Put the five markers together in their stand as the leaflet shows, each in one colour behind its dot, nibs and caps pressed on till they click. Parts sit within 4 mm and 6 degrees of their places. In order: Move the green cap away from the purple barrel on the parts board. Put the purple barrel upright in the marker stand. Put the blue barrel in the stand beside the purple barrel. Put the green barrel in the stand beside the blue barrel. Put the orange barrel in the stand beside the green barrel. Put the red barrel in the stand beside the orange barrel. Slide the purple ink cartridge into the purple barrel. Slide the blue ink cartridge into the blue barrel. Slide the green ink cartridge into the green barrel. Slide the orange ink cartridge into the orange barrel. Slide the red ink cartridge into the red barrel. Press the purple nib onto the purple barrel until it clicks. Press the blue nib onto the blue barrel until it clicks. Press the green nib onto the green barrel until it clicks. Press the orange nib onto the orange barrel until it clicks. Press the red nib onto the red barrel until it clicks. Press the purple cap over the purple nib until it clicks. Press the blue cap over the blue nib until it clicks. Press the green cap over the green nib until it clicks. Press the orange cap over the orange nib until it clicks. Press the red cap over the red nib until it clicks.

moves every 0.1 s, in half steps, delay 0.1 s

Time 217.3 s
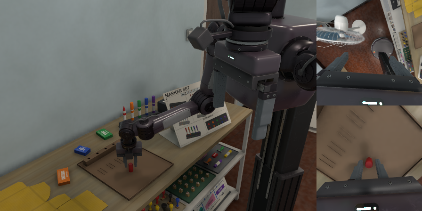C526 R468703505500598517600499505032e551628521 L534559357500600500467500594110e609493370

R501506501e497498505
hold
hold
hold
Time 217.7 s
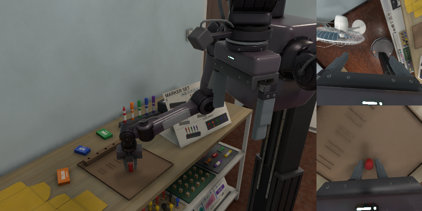C526 R468705505499598518600500505020e552628522 L534559357500600500467500594110e609493370

hold
R501496501
R501478504
R498458513500502500500
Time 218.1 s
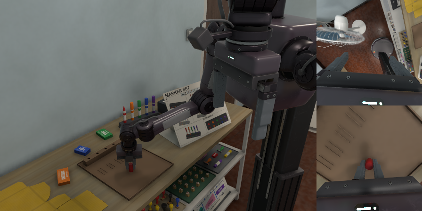C526 R468704505499598518600500505019e552628522 L534559357500600500467500594110e609493370

R491448543500508500500
R482444575499514499500
R476444599499520499500
R474448609500522500500
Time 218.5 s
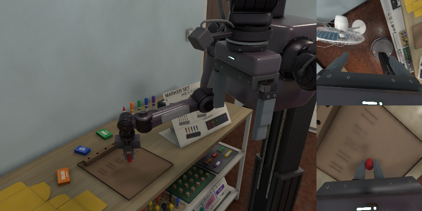C526 R466694514500598518600500500019e552628526 L534559357500600500467500594110e609493370

R475454611500522500500
R477454612500522500500
R478456614501522501500
R479458615503524500500
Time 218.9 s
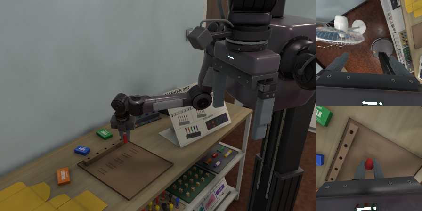C526 R460683538503599517598500483019e548626531 L534559357500600500467500594110e609493370

R484462617501524499500
R484462617500522500500
R485462618500522500500
R486464617501522501500
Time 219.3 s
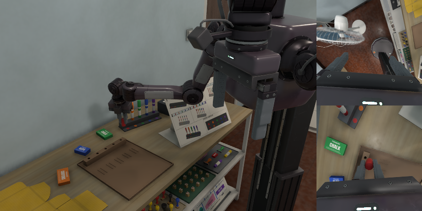C526 R455674567507599516593500464019e537621539 L534559357500600500467500594110e609493370

R489468617501524501500
R492470617501524501500
R494474613500522500500
R496482603500520500500
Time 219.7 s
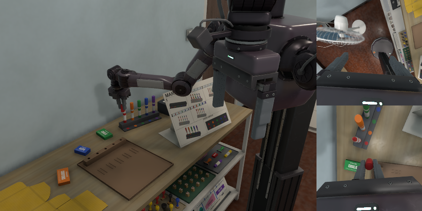C526 R452667593509599514585500447019e526612547 L534559357500600500467500594110e609493370

R499498571501514501500
R502514538
R504512513503502500500
hold
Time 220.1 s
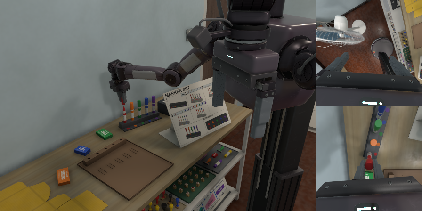C526 R452669607510599513580500440019e521606551 L534559358500600500467500594110e609493370

hold
hold
R503500500
R504508499
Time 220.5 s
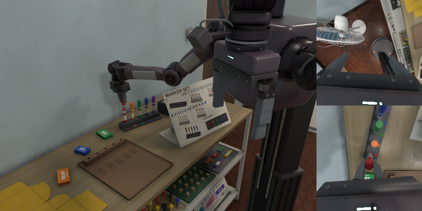C526 R452668607511598514580500440019e521606551 L534559357500600500467500594110e609493370

R504514496
R504522496
R503528497
R501530499
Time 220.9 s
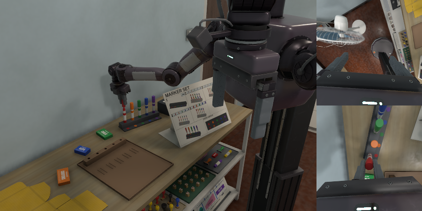C526 R452672607511598514580500440019e521606551 L534559358500600500467500594110e609493370

R501526499
R504520499
R504514499
R503510497
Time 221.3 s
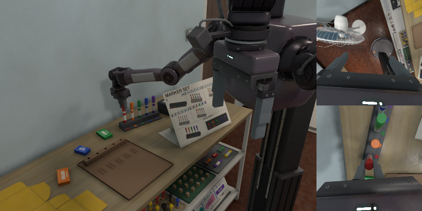C526 R452679607511598514580500440019e519605550 L534559358500600500467500594110e609493370

R503512497
R504516499
R506518497
R504518499
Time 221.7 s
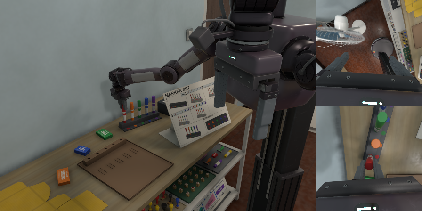C526 R452679607510598515580501440019e518604550 L535559357500600500467500594110e609493370

R504520499
hold
hold
R503494500
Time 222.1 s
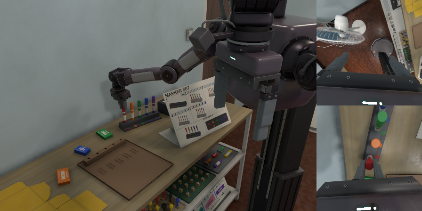C526 R452679607510598515580501440019e517603550 L535559357500600500467500594110e609493370

R504486499
R504486502
hold
hold
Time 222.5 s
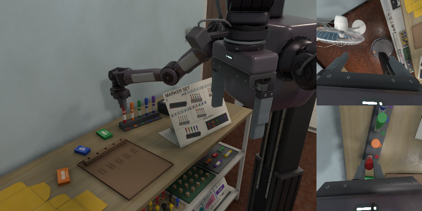C526 R452678607511598514580499440019e519605550 L534559358500600500467500594110e609493370

hold
hold
hold
R501506499
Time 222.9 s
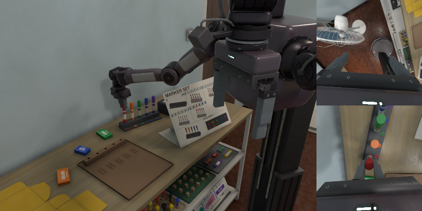C526 R452678607511598514580500440019e519605550 L534559357500600500467500594110e609493370

R501510499500500500514
hold
R504498499
hold
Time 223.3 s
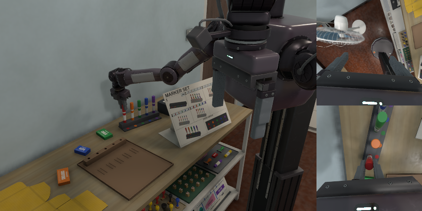C526 R452679607511598514580500440028e519605550 L534559358500600500467500594110e609493370

R503496497
R503478497
R503456497
R502436496
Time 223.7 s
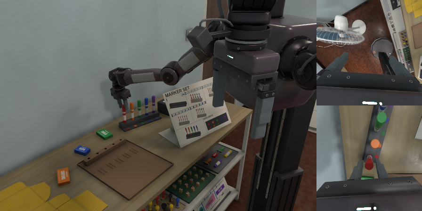C526 R452676607511598514580500440033e520606550 L534559358500600500467500594110e609493370

R501422489500500500540
R496422471500500500540
R491434457500500500540
R490454458500500500540
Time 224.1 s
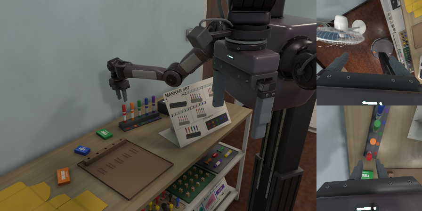C526 R451662604510598514580500440033e522608551 L534559358500600500467500594110e609493370

R492470467499500499540
R497486481499500499540
R500494494500502500539
hold
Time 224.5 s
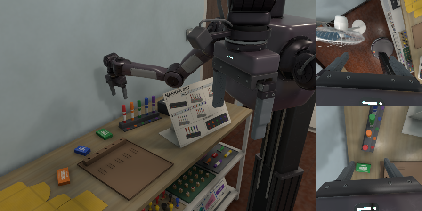C526 R449655597511598514580500440091e523608550 L534559357500600500467500594110e609493370

hold
hold
hold
hold
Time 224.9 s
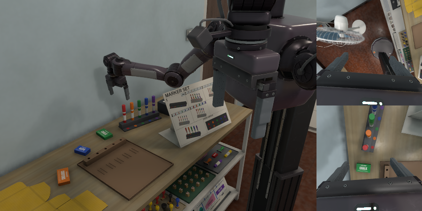C526 R449655597511598514580500439109e523608550 L534559358500600500467500594110e609493370

hold
hold
hold
hold
